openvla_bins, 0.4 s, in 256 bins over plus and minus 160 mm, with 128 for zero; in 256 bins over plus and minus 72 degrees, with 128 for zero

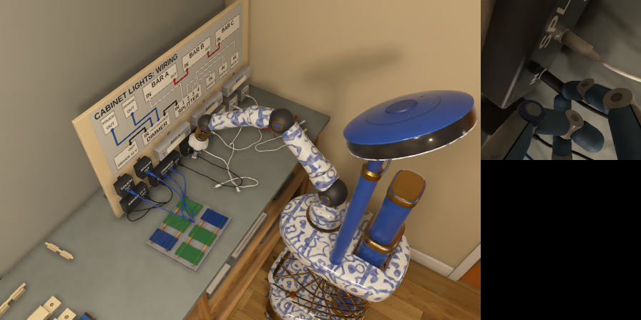R -216 -36 1760, -31 45 83, 77 63 -5, 15, tips 0 28 102, 7 6 144, -7 6 144. Base. Camera 1360, 0 -65 -76

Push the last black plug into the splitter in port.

124 126 129 128 128 128 7 128 129 128 128 128 128 128 127 128 128 128 128
